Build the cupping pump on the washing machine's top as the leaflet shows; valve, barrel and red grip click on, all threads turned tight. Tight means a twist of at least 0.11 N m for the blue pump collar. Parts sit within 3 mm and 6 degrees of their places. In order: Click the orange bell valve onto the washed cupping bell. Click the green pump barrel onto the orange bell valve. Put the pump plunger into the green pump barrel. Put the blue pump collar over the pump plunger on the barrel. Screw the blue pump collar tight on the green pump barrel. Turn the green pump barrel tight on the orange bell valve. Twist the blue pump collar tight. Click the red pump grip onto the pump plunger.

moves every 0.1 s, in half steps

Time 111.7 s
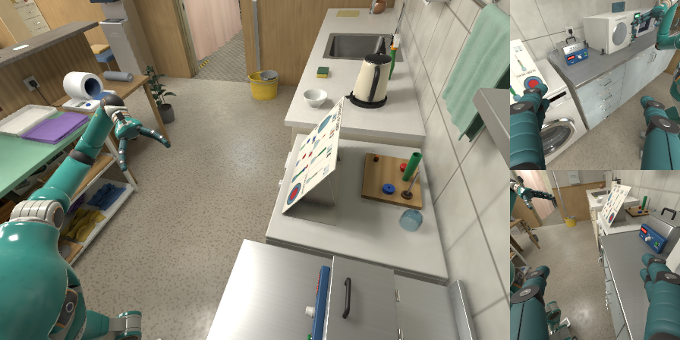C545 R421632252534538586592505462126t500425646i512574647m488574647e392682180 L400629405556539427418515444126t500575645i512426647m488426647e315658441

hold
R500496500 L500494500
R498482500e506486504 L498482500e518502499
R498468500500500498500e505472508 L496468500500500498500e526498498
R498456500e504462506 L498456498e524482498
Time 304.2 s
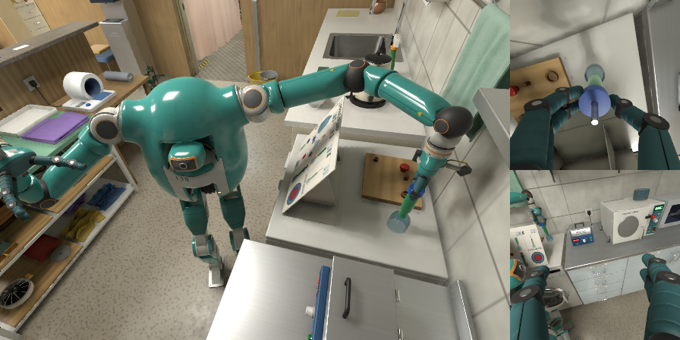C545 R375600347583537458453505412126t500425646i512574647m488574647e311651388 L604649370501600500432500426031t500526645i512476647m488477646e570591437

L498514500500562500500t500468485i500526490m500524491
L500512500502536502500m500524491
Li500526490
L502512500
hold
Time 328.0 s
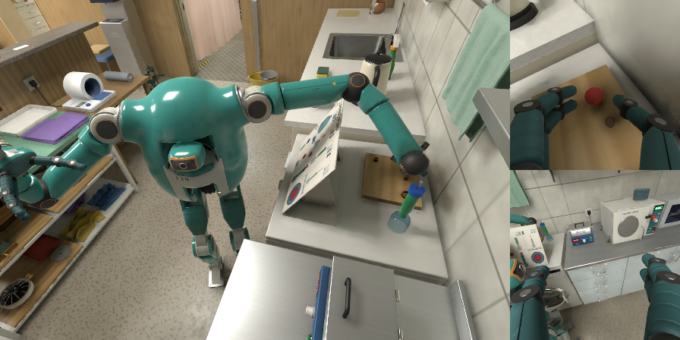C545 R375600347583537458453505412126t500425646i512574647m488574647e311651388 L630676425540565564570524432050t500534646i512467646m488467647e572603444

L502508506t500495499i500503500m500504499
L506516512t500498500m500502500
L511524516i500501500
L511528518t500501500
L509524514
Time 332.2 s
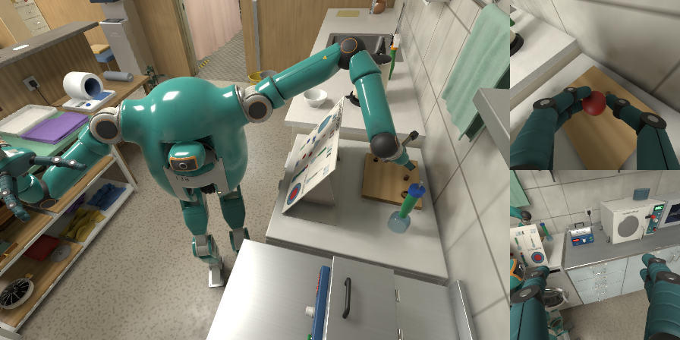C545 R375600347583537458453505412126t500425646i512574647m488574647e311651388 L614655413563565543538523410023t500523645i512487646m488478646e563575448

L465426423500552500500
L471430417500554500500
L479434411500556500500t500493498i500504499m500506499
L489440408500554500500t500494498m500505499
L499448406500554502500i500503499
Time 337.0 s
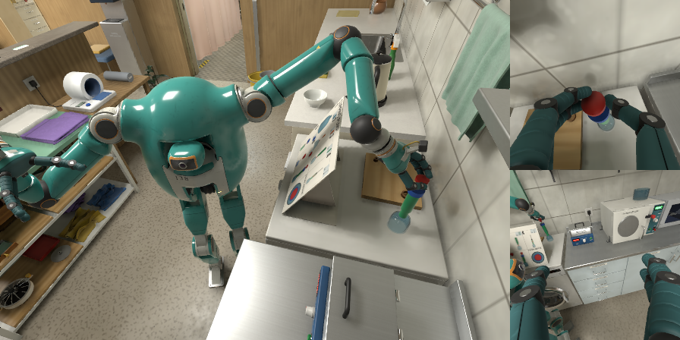C545 R375601347583537458453505412126t500425646i512574647m488574647e311651388 L604637370575564481458524413021t500521645i512487646m488478646e561571450

L500518502t500489496i500509497m500509498
L500514502t500501500i500501500m500501500
L502510502t500502500i500499500m500499500
L502506500t500503500i500498500m500498500
L500502500t500504500i500497500m500497500
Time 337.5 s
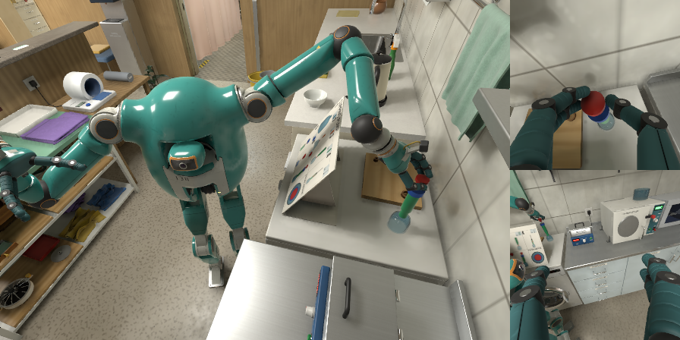C545 R375600347583537458453505412126t500425646i512574647m488574647e311651388 L604637370574565482458524413026t500524645i512485646m488475647e561570450

L500498500t500508500i500488500m500493499
L498494500t500516501i500474500m500483500
L496490502i500471499
L492484504t500510500i500484499m500492500
L488480504i500496500
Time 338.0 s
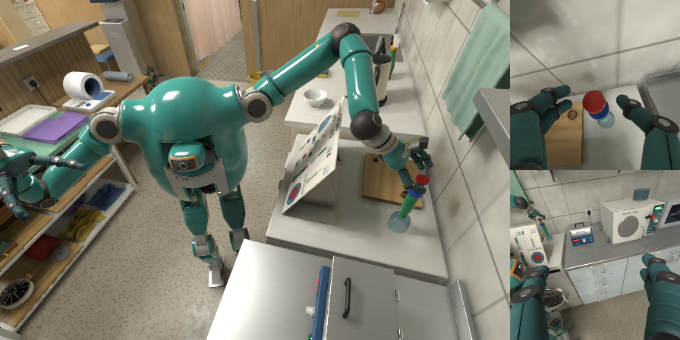C545 R375600347583537458453505412126t500425646i512574647m488574647e311651388 L602634370574565482457524413064t500540646i512458646m488459647e560569450

L482476505
L476472507
L466464511
L457454516i500501500
L453460516
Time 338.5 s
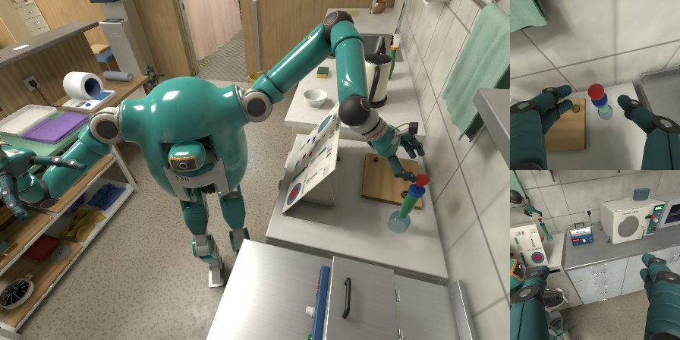C545 R375600347583537458453505412126t500425646i512574647m488574647e311651388 L593624373574565482457524413064t500541645i512460646m488460646e554562454

L456474514
L470488511
L482498507
L492502502
hold
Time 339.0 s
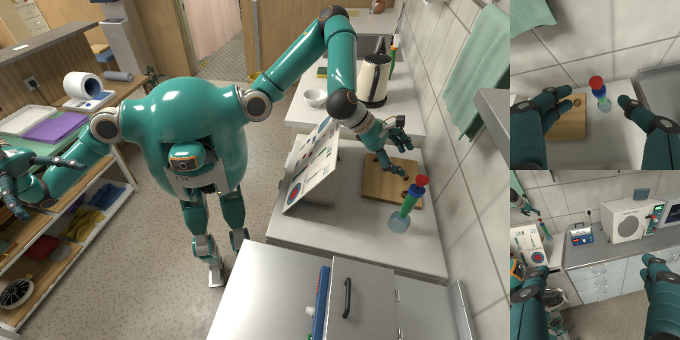C545 R375600347583537458453505412126t500425646i512574647m488574647e311651388 L587622375574565482457524413064t500541645i512460646m488460646e551558456

L500502500
hold
hold
hold
hold
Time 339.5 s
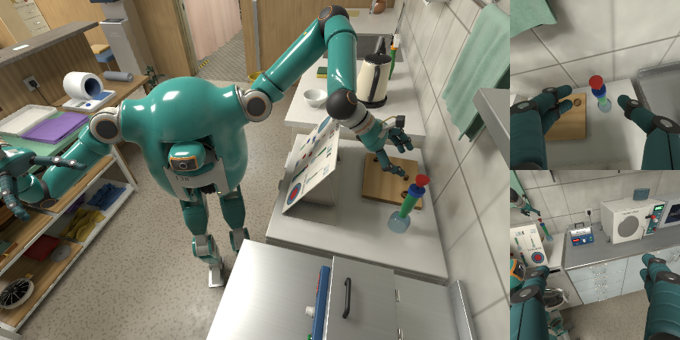C545 R375600347583537458453505412126t500425646i512574647m488574647e311651388 L587622375574565482457524413064t500541645i512460646m488460646e551558456

hold
hold
hold
hold
hold
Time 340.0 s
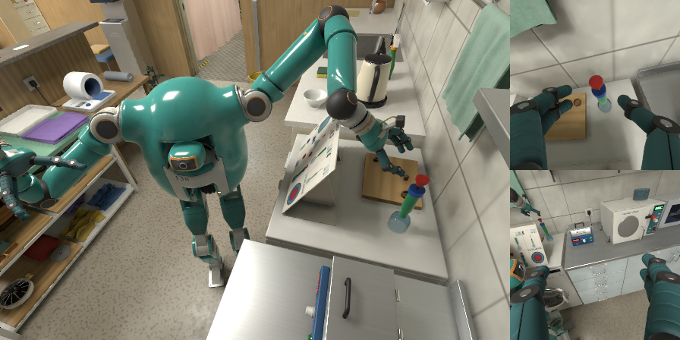C545 R375600347583537458453505412126t500425646i512574647m488574647e311651388 L587622375574565482457524413064t500541645i512460646m488460646e551558456

done
